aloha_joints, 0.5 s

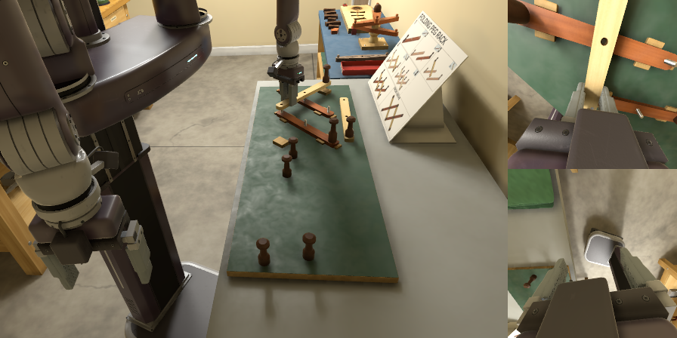R joints 40 26 26 124 0 5 22, 270 -362 228, 0 0 -100, -88 -47 0, 94. L joints 64 61 24 96 -77 -1 81, 206 485 65, 1 -2 -100, 93 -38 2, 27. Torso joints 939. Base. Camera 608 -536 633, -38 69 -61, 90 43 -7
[1.126, 1.062, 0.417, 1.676, -1.349, -0.020, 1.409, 0.29, 0.695, 0.449, 0.445, 2.164, 0.001, 0.079, 0.383, 1.00, 0.939, 0.000, 0.000, 0.000]

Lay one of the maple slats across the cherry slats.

[1.124, 1.079, 0.459, 1.613, -1.339, -0.019, 1.400, 0.02, 0.695, 0.449, 0.445, 2.164, 0.001, 0.079, 0.383, 1.00, 0.939, 0.000, 0.000, 0.000]
